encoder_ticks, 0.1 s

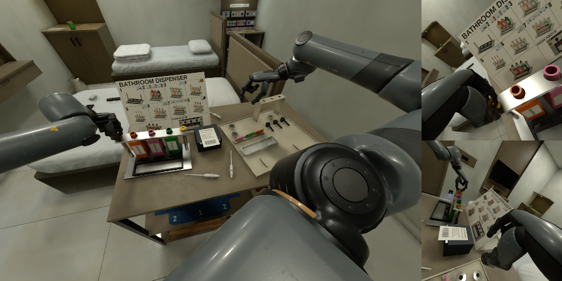R joints 107 132 -110 102 147 -60 -52, 433 -501 242, 16 30 -94, 82 48 29, 19, tips 17 22 124, 26 72 125, 6 44 75, -13 40 67. L joints 94 49 -94 99 66 -49 62, 653 7 159, -1 0 -100, -93 37 1, 18, tips 17 -29 123, 25 -66 125, 6 -63 124, -13 -41 58. Torso joints 611. Base. Head -38 48. Camera 113 -48 564, 53 -41 -74, -61 -79 0
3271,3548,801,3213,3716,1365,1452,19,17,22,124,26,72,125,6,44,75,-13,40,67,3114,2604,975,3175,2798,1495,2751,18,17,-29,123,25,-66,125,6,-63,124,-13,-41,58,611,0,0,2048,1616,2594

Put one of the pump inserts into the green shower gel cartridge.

3270,3551,802,3215,3715,1365,1452,19,16,22,124,26,72,125,6,44,74,-13,40,67,3105,2618,999,3134,2994,1591,2384,3,19,-45,118,24,-53,121,6,-56,121,-13,-41,58,611,0,0,2048,1617,2594
